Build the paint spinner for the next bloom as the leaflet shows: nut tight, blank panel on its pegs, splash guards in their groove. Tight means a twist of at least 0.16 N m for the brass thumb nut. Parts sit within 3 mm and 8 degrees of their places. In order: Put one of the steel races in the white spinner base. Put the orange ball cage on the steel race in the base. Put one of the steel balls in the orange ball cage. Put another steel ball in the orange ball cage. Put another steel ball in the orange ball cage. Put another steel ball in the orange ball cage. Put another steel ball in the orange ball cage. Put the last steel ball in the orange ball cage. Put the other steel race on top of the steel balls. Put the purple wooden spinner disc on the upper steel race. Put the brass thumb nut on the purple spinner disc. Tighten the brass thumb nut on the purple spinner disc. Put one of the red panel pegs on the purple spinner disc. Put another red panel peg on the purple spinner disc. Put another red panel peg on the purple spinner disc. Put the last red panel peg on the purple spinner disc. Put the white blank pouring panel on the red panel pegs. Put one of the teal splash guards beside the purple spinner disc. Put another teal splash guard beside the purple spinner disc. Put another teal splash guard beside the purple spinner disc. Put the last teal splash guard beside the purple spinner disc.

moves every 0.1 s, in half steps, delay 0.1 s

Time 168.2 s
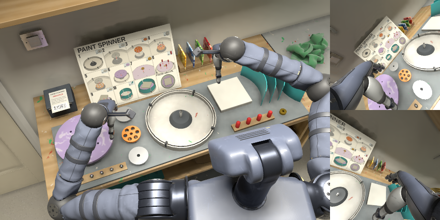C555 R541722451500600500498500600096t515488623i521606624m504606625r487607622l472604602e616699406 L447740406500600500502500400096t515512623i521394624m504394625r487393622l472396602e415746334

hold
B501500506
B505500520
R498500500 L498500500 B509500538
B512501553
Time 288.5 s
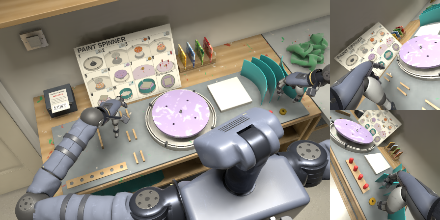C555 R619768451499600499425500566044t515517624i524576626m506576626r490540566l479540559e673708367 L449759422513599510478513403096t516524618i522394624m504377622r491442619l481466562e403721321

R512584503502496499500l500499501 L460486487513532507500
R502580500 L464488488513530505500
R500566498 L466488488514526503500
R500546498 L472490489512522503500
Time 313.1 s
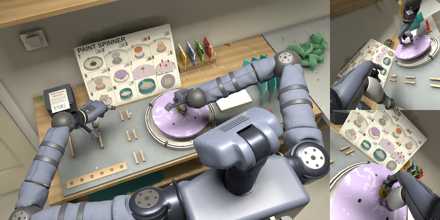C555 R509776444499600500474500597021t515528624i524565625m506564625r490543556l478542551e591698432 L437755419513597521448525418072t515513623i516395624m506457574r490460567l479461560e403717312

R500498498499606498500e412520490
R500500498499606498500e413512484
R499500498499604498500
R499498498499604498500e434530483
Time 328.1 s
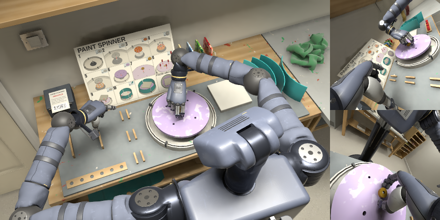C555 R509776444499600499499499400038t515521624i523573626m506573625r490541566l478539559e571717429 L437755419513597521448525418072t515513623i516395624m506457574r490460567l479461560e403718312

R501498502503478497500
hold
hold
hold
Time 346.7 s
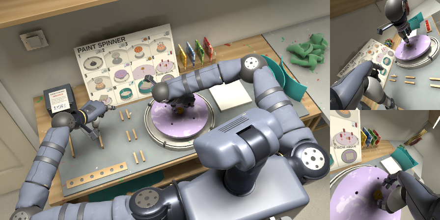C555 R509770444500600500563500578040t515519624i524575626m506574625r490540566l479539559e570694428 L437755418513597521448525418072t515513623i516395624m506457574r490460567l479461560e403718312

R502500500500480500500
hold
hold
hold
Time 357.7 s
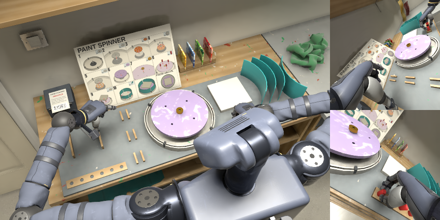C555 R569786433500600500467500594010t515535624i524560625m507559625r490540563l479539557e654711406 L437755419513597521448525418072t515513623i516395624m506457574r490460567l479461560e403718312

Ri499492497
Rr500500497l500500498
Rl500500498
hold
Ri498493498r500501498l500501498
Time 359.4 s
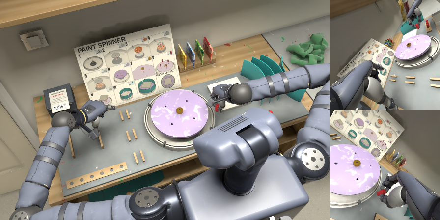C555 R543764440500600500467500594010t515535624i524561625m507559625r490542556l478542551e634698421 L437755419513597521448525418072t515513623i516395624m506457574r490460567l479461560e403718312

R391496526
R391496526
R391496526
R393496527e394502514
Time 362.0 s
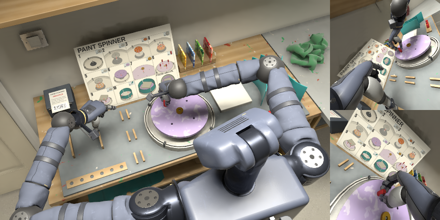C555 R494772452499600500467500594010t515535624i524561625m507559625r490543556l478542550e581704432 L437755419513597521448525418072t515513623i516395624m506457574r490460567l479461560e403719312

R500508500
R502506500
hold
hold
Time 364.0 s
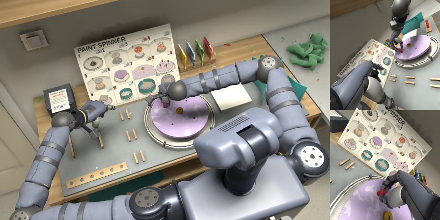C555 R493773451499600500467500594013t515533625i524562625m507560625r490543556l478542550e581703431 L437755419513597521448525418072t515513623i516395624m506457574r490460567l479461560e403718312

Rt500496500i500504500m500504500
Rt500491500i500508500m500509500r500498504l500498504
Rt500493500i500505500m500507500r500499503l500499503
Rr500498507l501498506
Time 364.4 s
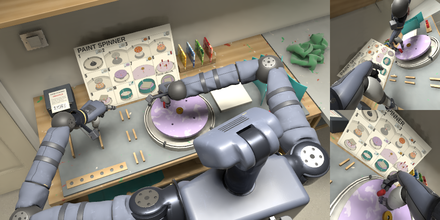C555 R493772451499600500467500594025t515527625i524568625m507567625r490542557l478541552e581703431 L437755419513597521448525418072t515513623i516395624m506457574r490460567l479461560e403718312

R502498500r500499504l501499502
R500488500l501498503
R500476500r500500502l501499503
R504466499r500500502
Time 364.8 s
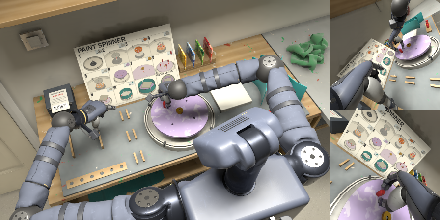C555 R493771451499600500467500594030t515525624i524569625m507569625r490540562l479539556e581703431 L437755419513597521448525418072t515513623i516395624m506457574r490460567l479461560e403718312

R513466497r500500502
R539476493r500500502l500500501
R566490491r500500502e561484502
R590500486e584486499
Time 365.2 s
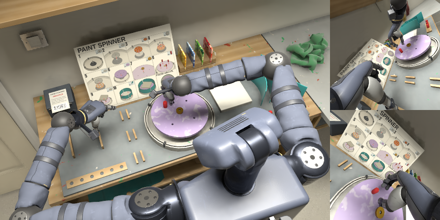C555 R499765450499600500467500594030t515524624i524569625m507569625r490540565l479538559e585700432 L437755419513597521448525418072t515513623i516395624m506457574r490460567l479461560e403718312

R602502485l500501501e594494495
R606504484e603498489
R605506481499500498500e603496483
R605506481
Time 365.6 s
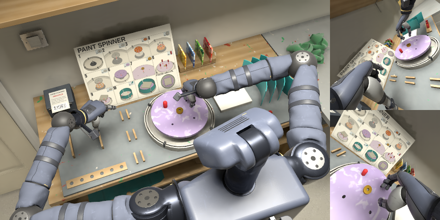C555 R520766447499600500467499594030t515524624i524569625m507569625r490540566l479539560e605698431 L437755419513597521448525418072t515513623i516395624m506457574r490460567l479461560e403718312

R605504483
R606504484
R607504482e606506449
R605506481e602508440
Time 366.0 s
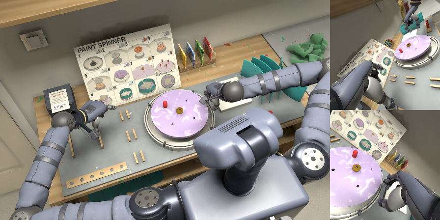C555 R546767443500600500467500594030t515524624i524569625m507569625r490540566l479539560e634699421 L437755419513597521448525418072t515513623i516395624m506457574r490460567l479461560e403718312

R603504483e605516428
R605506483e599524416
R605508483e594528405
R596518485e579534406
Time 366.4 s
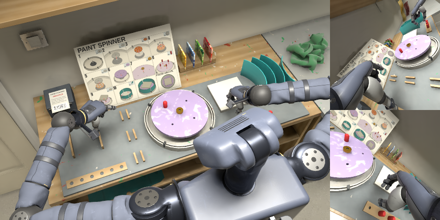C555 R568768439500600500467500594030t515524624i524569625m507569625r490540566l479539560e656704403 L437755419513597521448525418072t515513623i516395624m506457574r490460567l479461560e403718312

R579532486e563534416
R551542491
R526548496
R508538500
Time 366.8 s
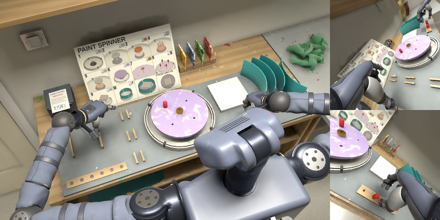C555 R580775437500600500467500594030t515524624i524569625m507569625r490540566l479539560e664709391 L437755418513597521448525418072t515513623i516395624m506457574r490460567l479461560e403718312

R500526500
R498512500
R500506500
hold
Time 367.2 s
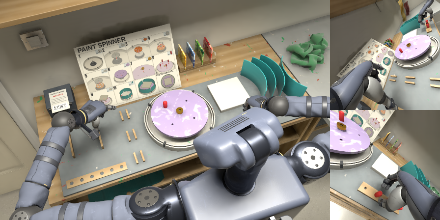C555 R580780437500600500467500594030t515524624i524569625m507569625r490540566l479539560e664710391 L437755419513597521448525418072t515513623i516395624m506457574r490460567l479461560e403718312

hold
hold
R501510502t500505500i500495500m500496500
R501520502
R500526502t500505500i500495500m500495500
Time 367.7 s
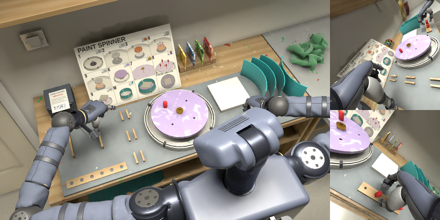C555 R580781437500600500467500594029t515525624i524569625m507569625r490540566l479539560e664710392 L437755419513597521448525418072t515513623i516395624m506457574r490460567l479461560e403718312

R500526500t500505500i500495500m500495500
R500522500t500504500i500495500m500495500
R500514500t500504500i500495500m500495500
R500506500t500505500i500495500m500495500
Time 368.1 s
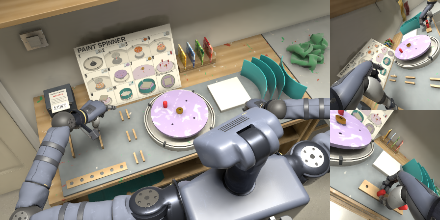C555 R581786437500600499467501594015t515532624i524562625m507562625r490540566l479539560e663711393 L437755419513597521448525418072t515513623i516395624m506457574r490460567l479461560e403718312

Rt500500499i499500500m500495500
Rt500504498i499498499m500499499
Rt501509497i499495498m499497498r500500498l500500498
Rt501514496i499493498m499496497r500500497l501500497
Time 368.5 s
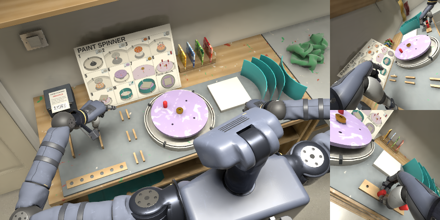C555 R580787438500600500467500594012t515532624i524560625m507559625r490540566l479539560e663712394 L437755419513597521448525418072t515513623i516395624m506457574r490460567l479461560e403718312

Rt501511497i499495498m499497498
Rm500497499r500500497l501501497
Rr500500497
Ri499494499m500496499l500500498
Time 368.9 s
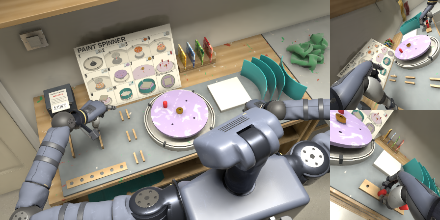C555 R581787437500600500467500594011t515534624i524560625m506559624r490540563l479540557e663712394 L437755419513597521448525418072t515513623i516395624m506457574r490460567l479461560e403718312

Ri499494498r500500497l500500498
Rl500500498
R500492500t501511497r500501497l500501498
R500480500i499494498m500496498r500501497l500501498
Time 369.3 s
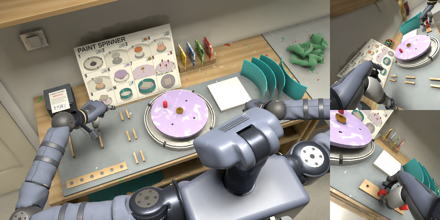C555 R581787437500600500467500594011t515534624i524560625m506559625r490540559l479540554e663712393 L437755419513597521448525418072t515513623i516395624m506457574r490460567l479461560e403718312

R500462500l500501498
R498446500i499493498m500495498r500501498
R494430501l500501499
R487422505t501512497i498493498r500501499
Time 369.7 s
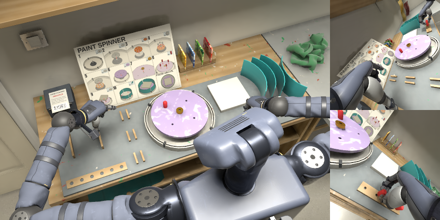C555 R580779437500600500467500594010t515534624i524560625m506559625r490541557l478541552e664711391 L437755419513597521448525418072t515513623i516395624m506457574r490460567l479461560e403718312

R460432513r499502499e477466538
R431450521t502513496i498493498
R413470529500500498500
R402486533i499492497m500494497
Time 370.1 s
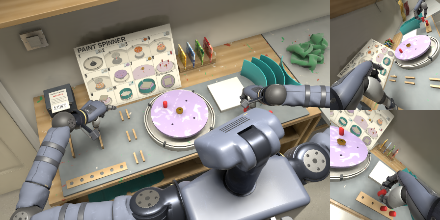C555 R573765440500600500467500594010t515534624i524560625m506559625r490543556l478542551e659704399 L437755418513597521448525418072t515513623i516395624m506457574r490460567l479461560e403718312

R400494532
R400496532e400474575
R400496532e399480565
R400496532e403484554
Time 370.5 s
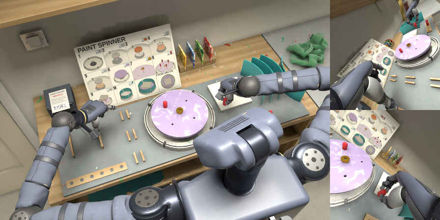C555 R549763448501600500467500594010t515534624i524559625m506559625r489543556l478542551e633697420 L437755419513597521448525418072t515513623i516395624m506457574r490460567l479461560e403718312

R400496532e401490545
R403496531e403494537
R409496528e409498528
R418498526e421502521
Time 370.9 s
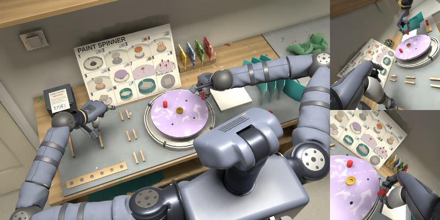C555 R527762454501600500467501594010t515534624i524559625m506559625r489543556l478542551e612695429 L437755419513597521448525418072t515513623i516395624m506457574r490460567l479461560e403718312

R438510520e439508515
R460522513
R482526506
R495520503
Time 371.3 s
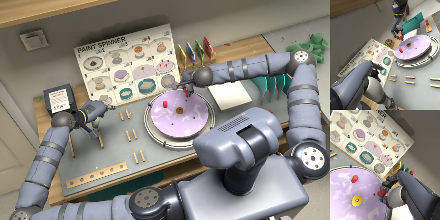C555 R515765458501600500467501594010t515534624i524559625m506559625r489543556l478542551e602698431 L437755419513597521448525418072t515513623i516395624m506457574r490460567l479461560e403718312

R500512500
hold
R500504498
hold
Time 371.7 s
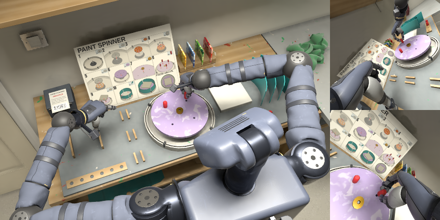C555 R515768458500600500467500594010t515534624i524559625m506559625r489543556l478542551e602699431 L437755419513597521448525418072t515513623i516395624m506457574r490460567l479461560e403718312

hold
hold
R502502500500500502500
R504506501499500504500
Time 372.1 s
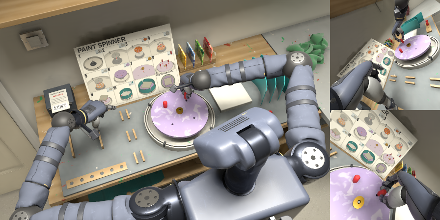C555 R515768458500600500467500594010t515534624i524559625m506559625r489543556l478542551e602699431 L437755419513597521448525418072t515513623i516395624m506457574r490460567l479461560e403718312

R504510501
R504510501498500501500
R501510502
R500508500
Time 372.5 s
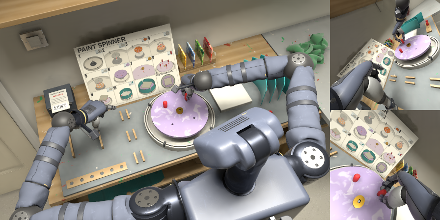C555 R516770459498600499467501594010t515534624i524559625m506559625r489543556l478542551e603701431 L437755419513597521448525418072t515513623i516395624m506457574r490460567l479461560e403718312

R500510500
R500510500
R500510500
R500508500
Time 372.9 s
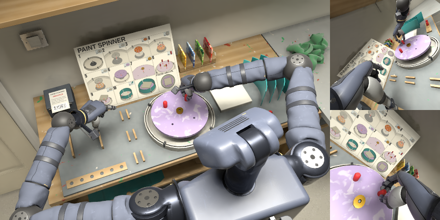C555 R516772459498600499467501594010t515534624i524559625m506559625r489543556l478542551e603702431 L437755419513597521448525418072t515513623i516395624m506457574r490460567l479461560e403718312

R500506500
hold
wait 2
Rt500507498i499496499m500497499
R500498498t500501500i500499500m500499500
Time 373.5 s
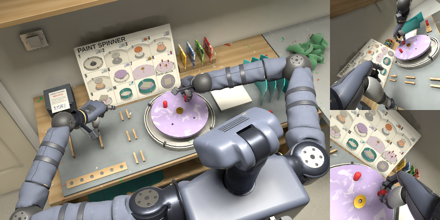C555 R516773459498600499467501594010t515534624i524559625m506559625r489543556l478542551e603703432 L437755419513597521448525418072t515513623i516395624m506457574r490460567l479461560e403718312

R500496500t500499500i500501500m500501500
Rt500498500i500503500m500503500
Rt500497500i500504500m500504500
Rt500493500i500507500m500508500r500499502l500499501
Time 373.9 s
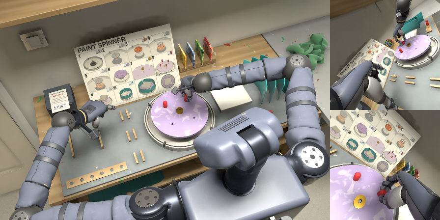C555 R516773459498600499467501594015t515532624i524562625m506561625r489543556l478542551e603702432 L437755419513597521448525418072t515513623i516395624m506457574r490460567l479461560e403718312

Rt500493500i500507500m500507500r500498504l500498503
Ri499505500r501497505l501498506
Rr500499506l501499503
R500496498m500501500l501498503
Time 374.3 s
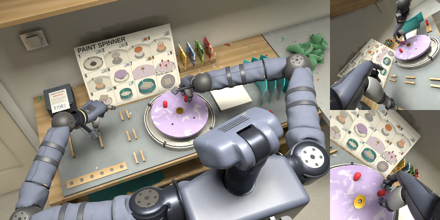C555 R516773459498600499467501594028t514525625i524569625m506568625r490541559l478540554e603702432 L437755419513597521448525418072t515513623i516395624m506457574r490460567l479461560e403718312

R500486498r500500504l501499503
R502474500r500500502e505482497
R506466499r500500502e507476496
R513466497l500500501e518476494
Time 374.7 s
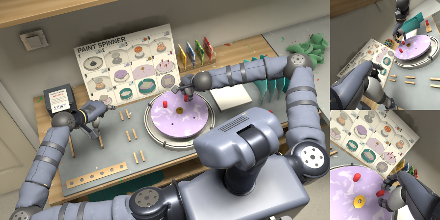C555 R516770459498600499467501594030t514525624i524569625m507569625r490541564l479539558e603701431 L437755419513597521448525418072t515513623i516395624m506457574r490460567l479461560e403718312

R539476491l500500501
R567490485
R591498480
R602504476500500498500e600498468
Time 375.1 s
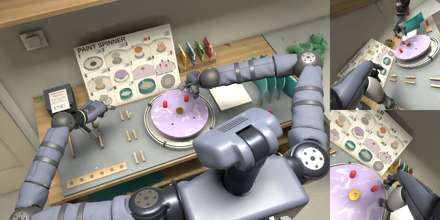C555 R523765457498600499467501594030t514524624i524569625m507569625r490541565l479539559e612698429 L437755419513597521448525418072t515513623i516395624m506457574r490460567l479461560e403718312

R606506475r500499501e600502459
R604506475e604508450
R604506475e602516442
R606506475500500498500e598516432
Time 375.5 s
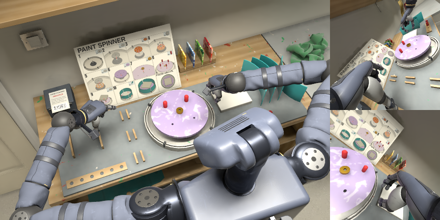C555 R546766452499600499467500594030t514524624i524569625m507569625r490540566l479539559e634699421 L437755419513597521448525418072t515513623i516395624m506457574r490460567l479461560e403718312

R606504475
R606504475
R604506475
R602508474
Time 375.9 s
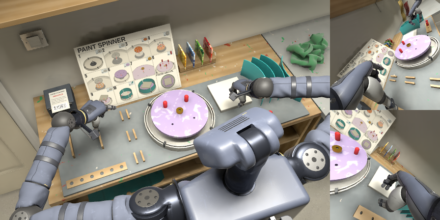C555 R569767447499600500467500594030t514524624i524569625m507569625r490540566l479539559e655703404 L437755419513597521448525418072t515513623i516395624m506457574r490460567l479461560e403718312

R596520477500500498500
R582532482
R552544487
R526548494
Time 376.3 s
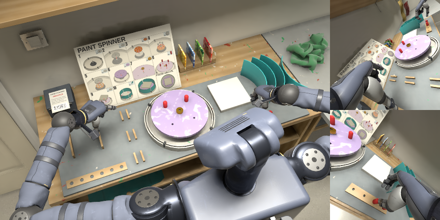C555 R589771442500600500467500594030t514524624i524569625m507569625r490540566l479539559e669711382 L437755419513597521448525418072t515513623i516395624m506457574r490460567l479461560e403718312

R509540498
R502526500
R500512502
hold
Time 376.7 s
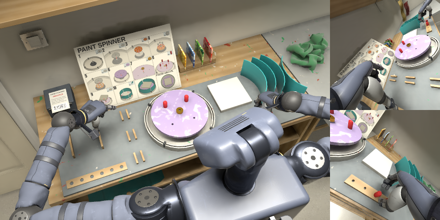C555 R592779441500600500467500594030t514524624i524569625m506569625r490540566l479539559e670712380 L437755419513597521448525418072t515513623i516395624m506457574r490460567l479461560e403718312

R500502500
hold
hold
hold
